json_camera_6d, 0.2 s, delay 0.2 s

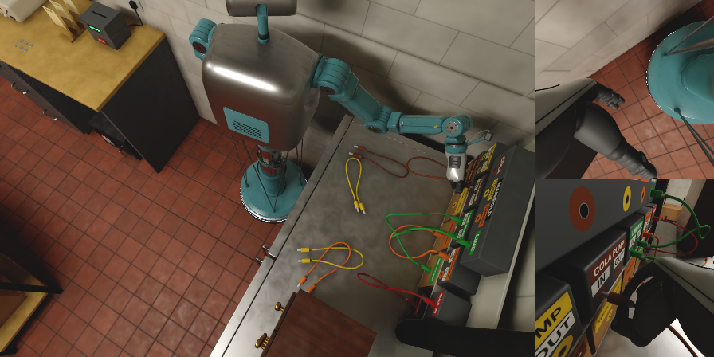R 676 25 1116, 53 55 64, -47 82 -32, 2, tips 17 35 106, 20 59 108, 7 45 63. L -151 -266 1882, -24 91 35, -16 32 -94, 96, tips 15 12 123, 21 -106 124, 4 -106 125. Base. Camera 2282, -5 -39 -92
{"right": {"position": [0.676, 0.025, 1.116], "rotation": [0.702, 0.136, -0.699, -0.473, 0.822, -0.316], "gripper": 0.002, "thumb": [0.017, 0.035, 0.106], "index": [0.020, 0.059, 0.108], "middle": [0.007, 0.045, 0.063]}, "left": {"position": [-0.151, -0.266, 1.882], "rotation": [0.958, 0.280, -0.065, -0.156, 0.317, -0.936], "gripper": 0.096, "thumb": [0.015, 0.012, 0.123], "index": [0.021, -0.106, 0.124], "middle": [0.004, -0.106, 0.125]}, "base": [0.000, 0.000, 0.000]}

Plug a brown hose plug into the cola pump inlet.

{"right": {"position": [0.687, 0.026, 1.114], "rotation": [0.705, 0.132, -0.697, -0.470, 0.823, -0.319], "gripper": 0.000, "thumb": [0.021, 0.053, 0.094], "index": [0.023, 0.039, 0.095], "middle": [0.007, 0.045, 0.063]}, "left": {"position": [-0.151, -0.266, 1.882], "rotation": [0.958, 0.280, -0.064, -0.155, 0.317, -0.936], "gripper": 0.096, "thumb": [0.015, 0.012, 0.123], "index": [0.021, -0.106, 0.124], "middle": [0.004, -0.106, 0.125]}, "base": [0.000, 0.000, 0.000]}
